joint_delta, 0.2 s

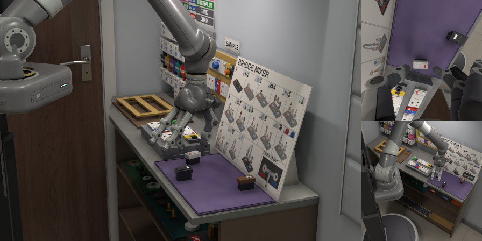R joints -58 49 -45 109 32 53 96, 529 193 74, -4 -3 -100, -53 -84 5, 56, tips 0 -42 175, 30 123 159, 0 38 178, -30 124 157. Torso joints 855. Base. Camera 1068 -1284 633, -35 89 -30, 93 36 0

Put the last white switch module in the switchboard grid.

R503507507503518483498499t500500500i500502498m500500500r500499500 B500500500
